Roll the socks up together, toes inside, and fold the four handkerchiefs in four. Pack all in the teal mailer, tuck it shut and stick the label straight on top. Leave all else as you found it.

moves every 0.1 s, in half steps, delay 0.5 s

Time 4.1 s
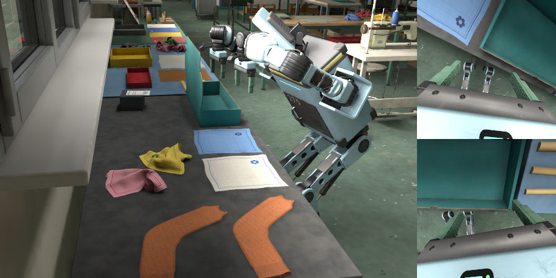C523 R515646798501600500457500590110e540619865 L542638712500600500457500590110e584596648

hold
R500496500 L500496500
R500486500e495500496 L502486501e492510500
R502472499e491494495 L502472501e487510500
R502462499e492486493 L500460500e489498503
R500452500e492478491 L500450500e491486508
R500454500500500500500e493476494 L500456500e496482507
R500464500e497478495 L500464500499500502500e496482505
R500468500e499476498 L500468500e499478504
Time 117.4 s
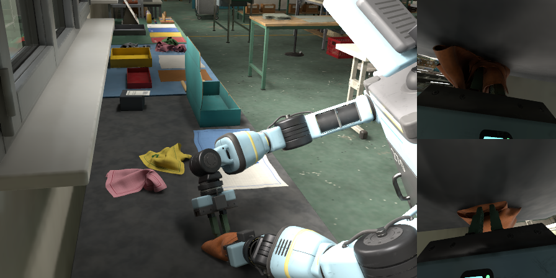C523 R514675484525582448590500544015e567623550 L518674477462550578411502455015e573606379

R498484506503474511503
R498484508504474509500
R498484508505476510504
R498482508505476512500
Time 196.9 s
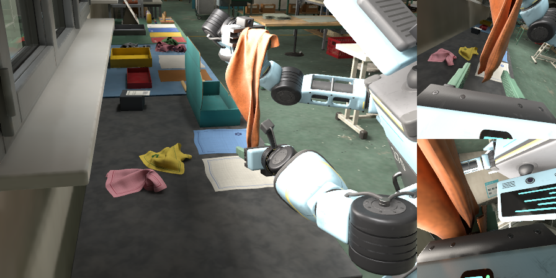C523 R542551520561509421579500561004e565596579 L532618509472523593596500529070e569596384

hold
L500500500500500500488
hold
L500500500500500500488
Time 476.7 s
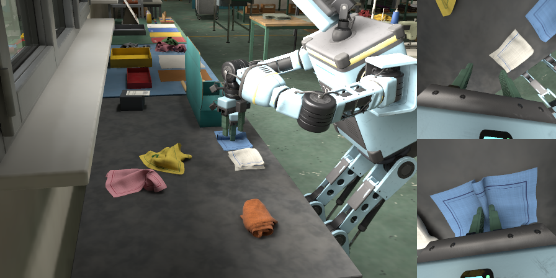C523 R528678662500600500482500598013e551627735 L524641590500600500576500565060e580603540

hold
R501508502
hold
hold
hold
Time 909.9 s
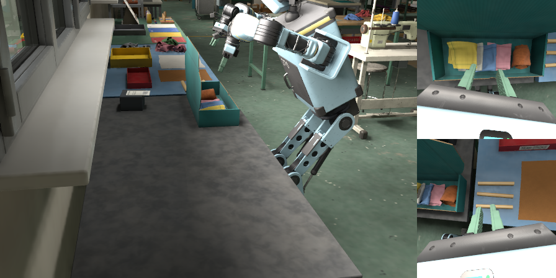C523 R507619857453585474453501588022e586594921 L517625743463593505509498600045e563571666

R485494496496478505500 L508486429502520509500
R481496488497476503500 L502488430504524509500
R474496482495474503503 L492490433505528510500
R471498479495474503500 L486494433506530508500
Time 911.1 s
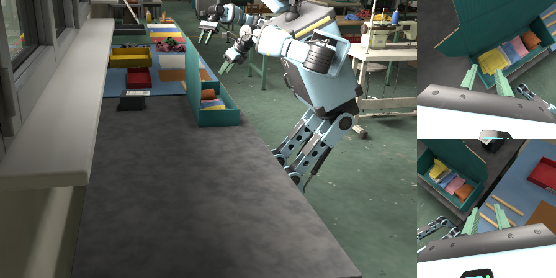C523 R493615850469576444413501549037e572597917 L518617698454581537560498580040e606588635

R473498480495474503500 L489494438505530510500e485502500
R472504475496474501500e451504469 L477502464505528506500e467502507
R471510471496476501500e450504465 L465508492503524503500
R469512470498478501500e449508460 L458514507504524501500
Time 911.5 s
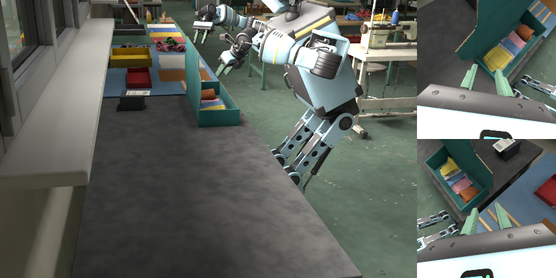C523 R487614845480573435405501531040e562599912 L515615684460576551577498564040e609591634

R469514470498478499500e448508456 L458514507504524501500
R471514471498478499500e451506454 L461514505504522501500
R471512471496478501500e451502452 L461512505503522503500
R471512471496478501500e449504446 L461512505504522501500
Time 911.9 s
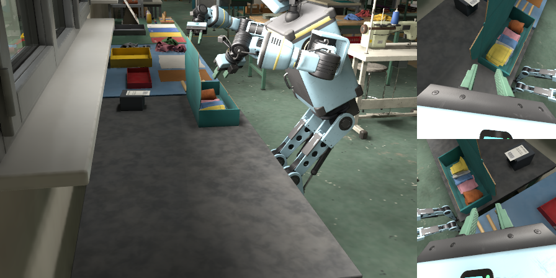C523 R481614840492570429401500511040e551600905 L511614674468571563589499546040e603591635

R472512473498480499500e454502445 L463514506504520501500
R482508482500488500500 L476506503502512501500
L494504500500504500500
hold
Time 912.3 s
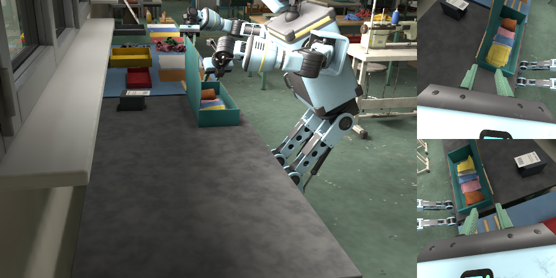C523 R475617834505568427400500494040e541601895 L503617675479569569595500530040e588591640

R502500501
R499504498500500500495 L498502501500500500495
R501512488 L495512511
R504522478500500500492 L496522522500500500494
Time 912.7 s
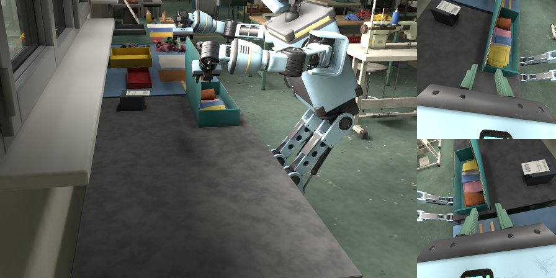C523 R470619829513567427402500482040e534602888 L496619676487567573598499518040e579592646

R505526474 L494526527
R506526473498500499495 L492524527500498500495
R506526473 L494526527
R506526473500500500494 L495526526500500500495
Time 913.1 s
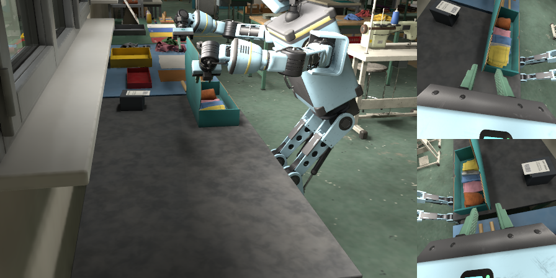C523 R470619829513567427402500482035e534602888 L496619676487567573598500518035e579592646

R504520478 L494518519
R503514484500500500496 L496514513500500500495
R501510488 L499510512
R503510490500500500495 L499510512499500502495
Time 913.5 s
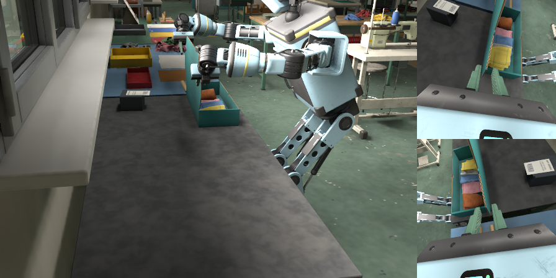C523 R471625823513567427402500482025e534606887 L495625682487567573598500518024e579595646

R503510490 L499510510
R501510490 L499510510
hold
R501502498
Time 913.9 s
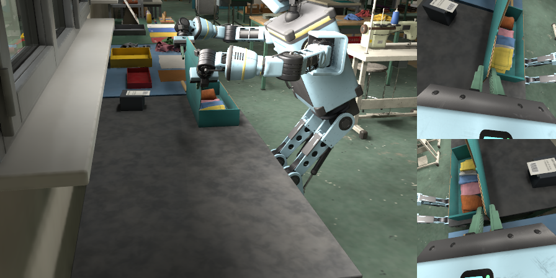C523 R472629819513567427402500482015e534607887 L494628685487567573598500518014e578596646

hold
hold
hold
hold
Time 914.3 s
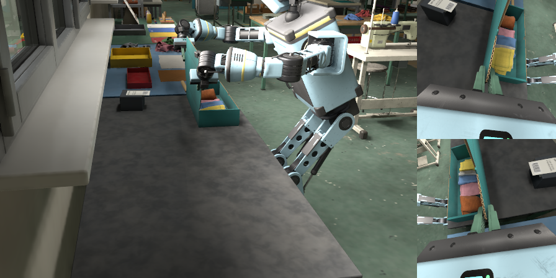C523 R472631816513567427402500482009e534608886 L494631688486567573598501518008e578598646

R504500501500514500500 L504500501500486500500
R510498503500528500500e535494546 L508500502500470500500
R514498502499534502500 L513500504500464500500
R513498500499536502500 L513498504502466501500
R511500499500534500500 L512498503502466501500e548488477
R511500499498534499500 L509498505500466500500
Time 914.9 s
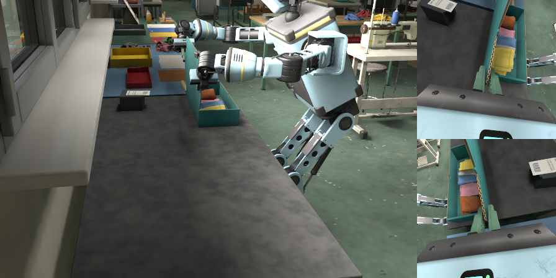C523 R472631816512567427401500483009e535609888 L493631688485567573598501519008e580598645

R511498497498534499500 L510498507500466500500
R514500496500534500500 L510500509500466500500
R512498493500534500500 L507498510500466500500
R512498493500534500500 L507500510500466500500
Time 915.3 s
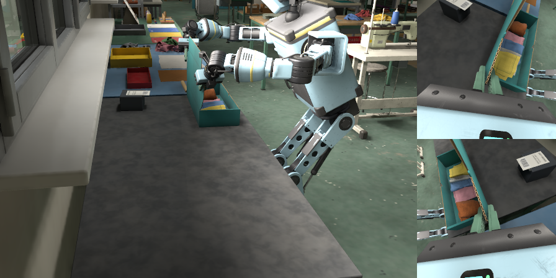C523 R475631817493567426400499509010e544607898 L496631689467567567590500544009e591596639

R510498493500534500500 L509500511500464500500
R511498491498534499500 L509500513500464500500
R509498490498534499500 L507500512500466500500
R509498490500534500500 L505500512500466500500e500484500
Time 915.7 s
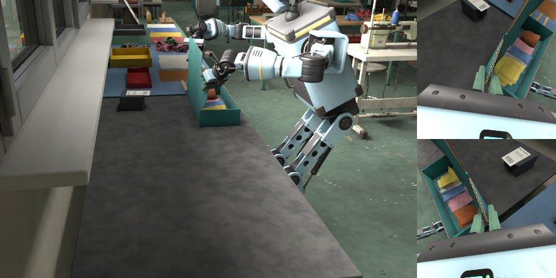C523 R477631816476567430405500532010e549606903 L498631690453567557578500563009e597595637

R507498490500534500500 L505500512500466500500
R507498490500532500500e491496495 L503498511498468499500
R504498493499520502500 L500498506498480499500
L499500504499492502500
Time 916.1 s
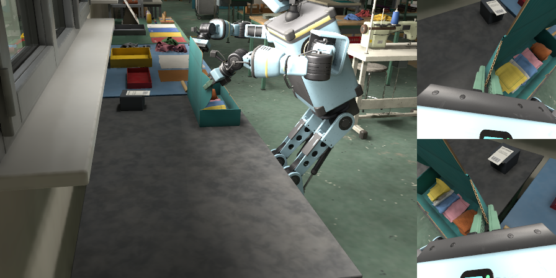C523 R480631815458567439418501557010e553604906 L500631692438567542556500583009e603592635

R499500498502502501500
hold
hold
hold
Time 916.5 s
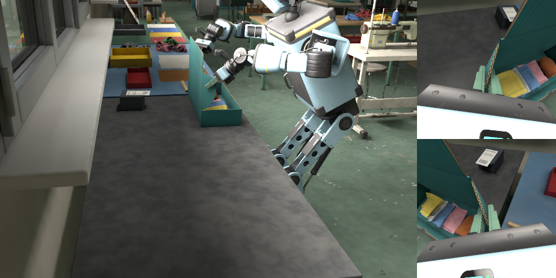C523 R482631813444567450434501575010e552603905 L501631695431567526535500594009e602590635

R500500500500500500497
hold
R500500500500502500503 L500500500500498500500
R501500496501514498505 L501500504499486498500
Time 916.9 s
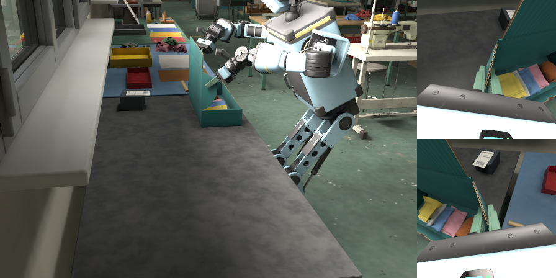C523 R482631813443567452435500576010e551604905 L501631695430566525533500594009e602590635

R505500491501528498500 L502500509499472498500
R506500487500534500500 L502500513500466500500
R506500487500536500500 L502500513499464502500
R506500487500536500500 L500500515499464502500
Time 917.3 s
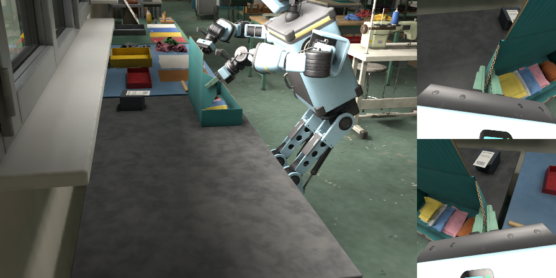C523 R482631813443566452435500576012e551604905 L501631695430567525533500594009e602590635

R504500487500536500500 L498500514500464500500e453488520
R504500487500536500500e457502454 L499500512500464500500e448486527
R504500487500536500500 L499498512500464500500e448488527
R502498486500534500500 L498498514500464500500e442490535
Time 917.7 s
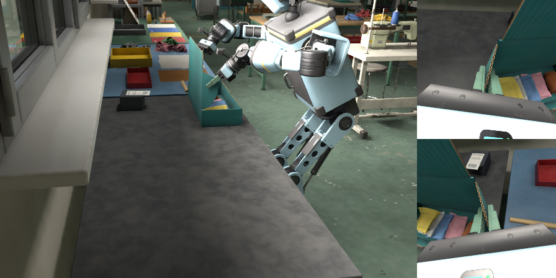C523 R483631811434567466455501589009e546605901 L502631697426567508511500599009e596590637

R502500486500534500500 L496498513499464502500e441494539
R502500486500536500500 L496500515499466502500e442492541
R501500484500536500500 L496500515500466500500
R501500484500534500500 L495498517500466500500
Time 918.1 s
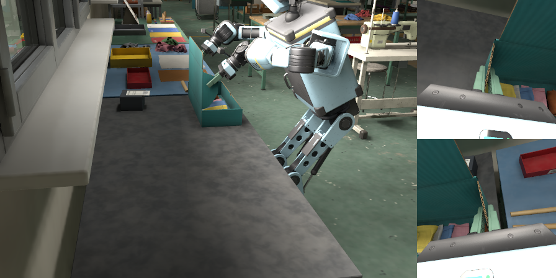C523 R484631809427567484479501598009e538606892 L502631699427567489485500599009e585588642

R501500484500532500500 L493498517500466500500
R499500483500532500500e472488438 L493500517502468501500
R499500481498530499500e476476447 L493500517502470501500
R503500484498518499500e485482464 L496500513500482500500
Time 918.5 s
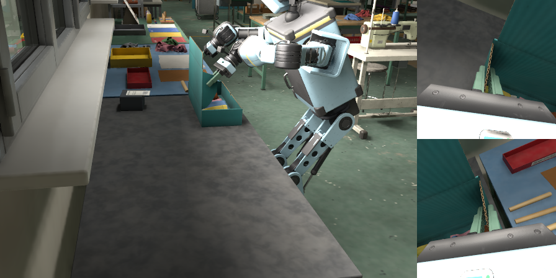C523 R484631807426567502503500600010e531607883 L501631701431567471462500592009e576587648

R503500488500504500497
R503500490500498500507 L500498508502502501500
R503500490498496499500
hold
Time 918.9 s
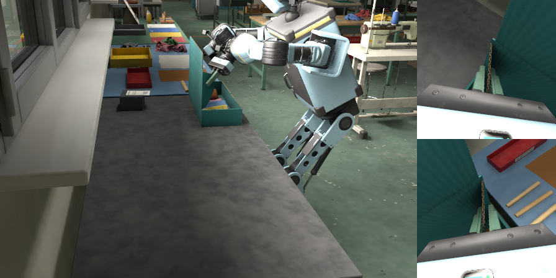C523 R483631805429567522529500596011e525607870 L500631703441567455439500579010e566586658

hold
hold
R504498493499488498510 L502498509502510501505
R506496493499482498511e506484523 L504498507502518501512
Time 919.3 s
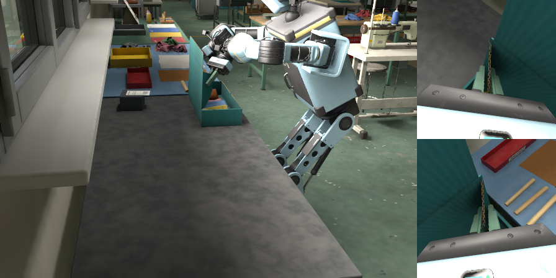C523 R483631804430566527535500594011e523604865 L499631703444567450434501575010e562586661

R506496500500480500500e509482526 L505498504502520501500
R506496500500480500507 L506498500502520501506
R506496502498480499500 L504498499500520500500
R505498506500482500507 L506498495500518500507
R504496507500482500500 L507496496500518500500
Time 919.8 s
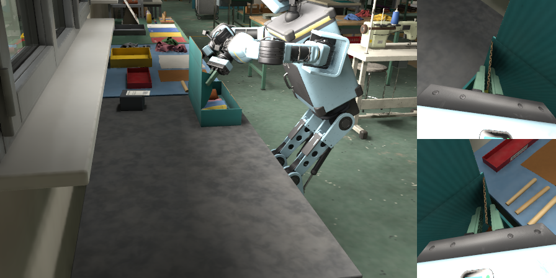C523 R484631804430567524532500595021e523604866 L499631704443567452436500577014e563586661

R504496507500482500505 L507496496500518500505
R504496507500482500500 L507496496500518500500
R504498507500482500505 L506496493500518500505e530494477
R504496509500482500500 L506496493500518500500
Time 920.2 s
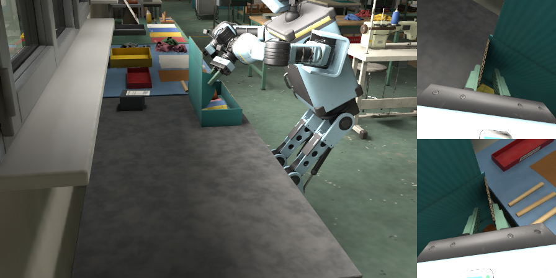C523 R485630804427567512516501599035e526602874 L501630704436567463450500586035e569586654

R504496507500482500500 L506496495500518500500
L503498497500512500500
R499500502500496500500
hold
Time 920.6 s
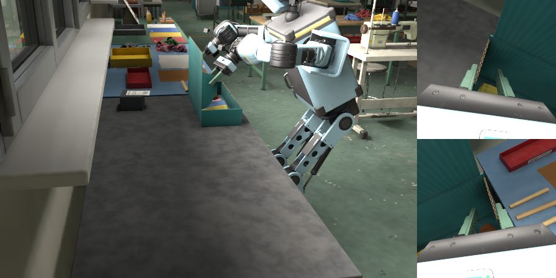C523 R486630805426567503504500600041e529602879 L502630703432567471460499592041e573587651

hold
hold
R500500500500500500517 L500500500500500500517
hold
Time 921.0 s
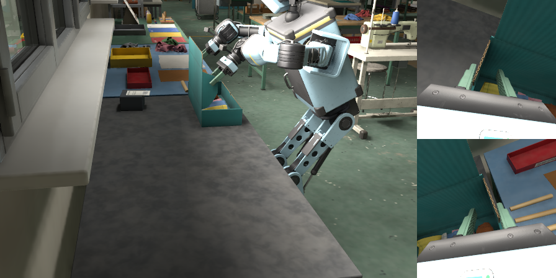C523 R487629807426567494493500600047e533602885 L503629702428567479472499596046e579586646

hold
hold
R500500500500500500516 L500500500500500500517
hold
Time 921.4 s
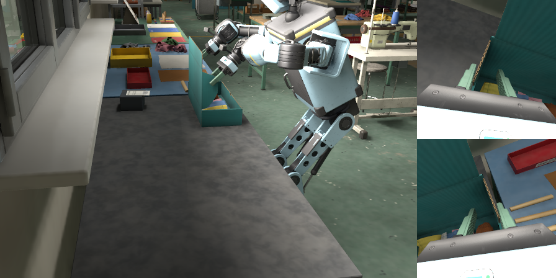C523 R486629807426567494492500600047e533602886 L503629702428567479472499596047e579586646

hold
hold
hold
hold
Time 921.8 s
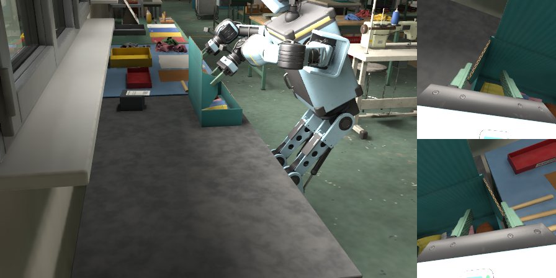C523 R486629807426567494492500600070e533602886 L503629702428567479472499596070e579586646

R514488502500498500497 L516488503500504500496
R527476506500494500494 L532474503500508500493
R533468508500490500500e515478521 L541466504500508500500
R533468508500490500496 L540468505500508500497
R529470508500492500500 L538470505498510499500
R526472510501490498500 L537472502499510498500
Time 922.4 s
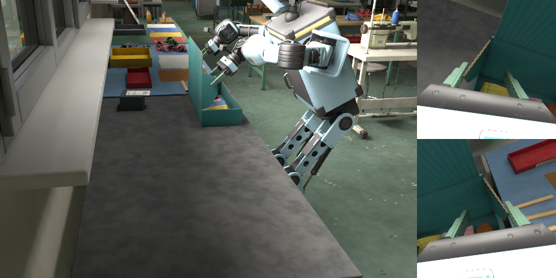C523 R486629807426567494492500600080e533602886 L503629702428567479472499596080e579586646

R516480517500482500500 L526482491501518498500
R505490524500472500496 L514490479500528500496
R498496529500468500500 L508496471500532500500
R498496529500468500500 L508496471500532500500
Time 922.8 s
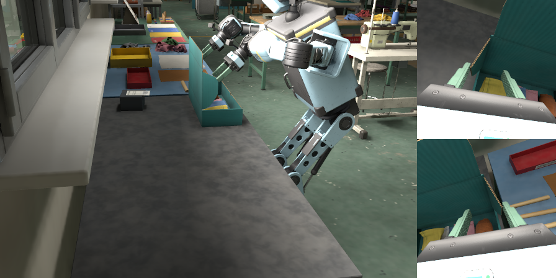C523 R494622808427567489485500599070e536597890 L512622703427567484479500598070e587584642

R498496529500468500500 L508496473500532500500
R497496530500468500497 L508496473500532500496
R499494531500468500500 L510496472500532500500
R499496531500468500497 L510496472500532500500
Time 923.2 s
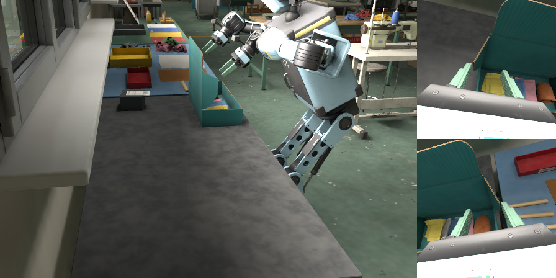C523 R497618813430567477470500595066e546597901 L517618701426567496495500600066e600586636

R500496529500468500500 L510496472500532500500
R498496529500468500500 L508496473500532500497
R491500522499466502500 L500500477502534501500
R483506514499466502500 L490506483502534501500
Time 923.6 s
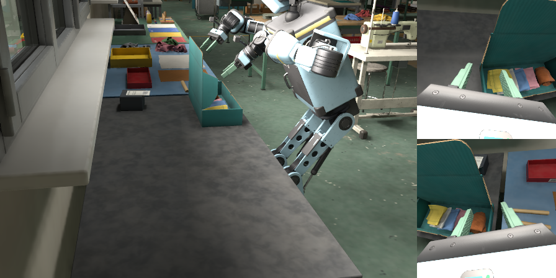C523 R496618819437567461448501585063e559597911 L519618695427567514519500598062e614590633

R480510511499466502500 L484508483501534502500
R481510509498466501500 L484508485501534502500
R483508510498466501500 L488508484501534502500
R483508510498466501497 L488508484501534502497
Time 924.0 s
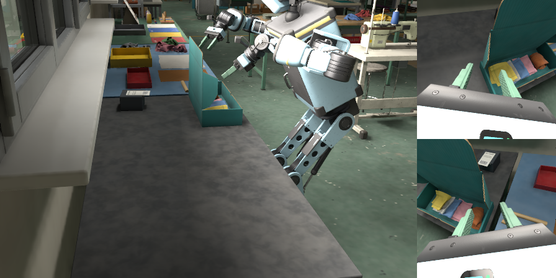C523 R496616825449567447429501570060e568597915 L521617689433567531542500591059e623593632

R482510511499466502500 L486508483501534502500e470494502
R482508511499466502500 L486508483501534502500e464492502
R482508511498466501500e468506482 L488506484501536502500
R483510510498466501500e464506479 L489510486502534501500
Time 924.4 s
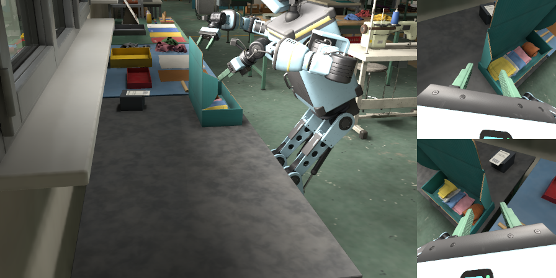C523 R492618827463565434413501549060e566598914 L518618685442565549564499577059e621594632

R484508499498468501500e463506477 L485508496503532503500
R487514488496470499500 L482514505504532501500
R488516484496470499500 L481516509502530501500
R488516484496470499500 L481514509502530501500
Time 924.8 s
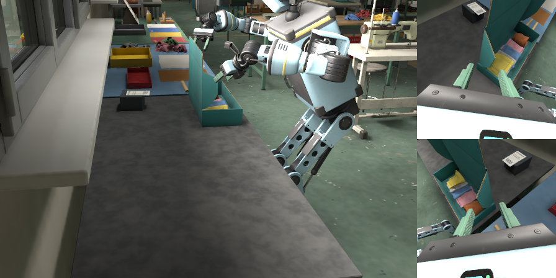C523 R489619829478564426404501529057e562599912 L515619682453564561579499561056e616593632

R488514484496470501500 L483514510504530501500
R488514484498470501500 L481516509504530501500
R487516486498470499500 L481516509504530501500e438502528
R486516485496470499500 L481514509504530501500
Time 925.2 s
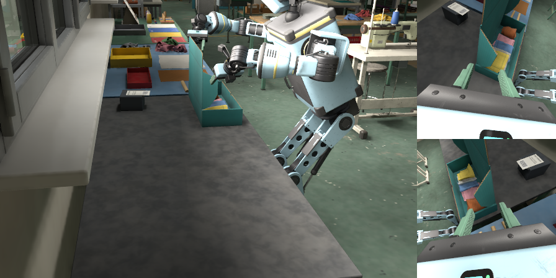C523 R485621829497562421400501504057e554601907 L512621681470562573592499539056e605593634

R487516486496470499500 L481514509502530501500
R489516486498472499500 L483516508502528499500
R492508491500482500500 L490508505502516499500
hold
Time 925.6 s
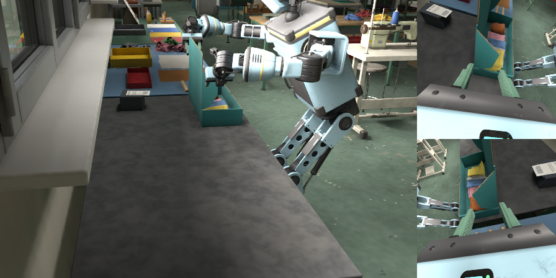C523 R483625826515559421402500481057e544604899 L508625683487560579599499517056e592595639

L500498500499500502500
L500500500
hold
hold
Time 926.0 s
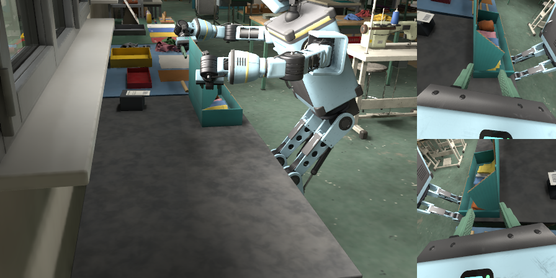C523 R479628823535557425409500458057e533606885 L504628685506557582600499493056e577597647

hold
hold
hold
hold
